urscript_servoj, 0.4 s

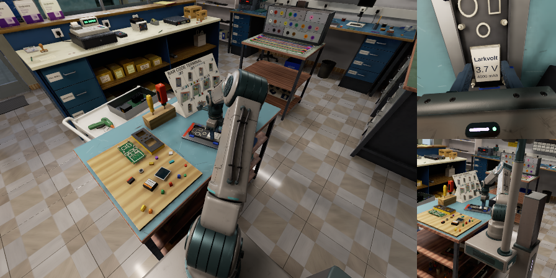R joints 63 49 26 86 -26 50 -50, 468 -422 43, 0 -1 -100, 37 -93 1, 52. Torso joints 550. Base. Camera -18 93 704, 51 -49 -70, -69 -72 0
servoj([1.0942, 0.8607, 0.4569, 1.5033, -0.4568, 0.8768, -0.8663])
rq_move(134)
set_torso([0.550])
set_base([0.000, 0.000, 0.0000])

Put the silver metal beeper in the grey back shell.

servoj([1.0288, 0.7321, 0.4603, 1.6218, -0.4043, 0.8766, -0.7219])
set_base([0.000, 0.000, 0.0003])
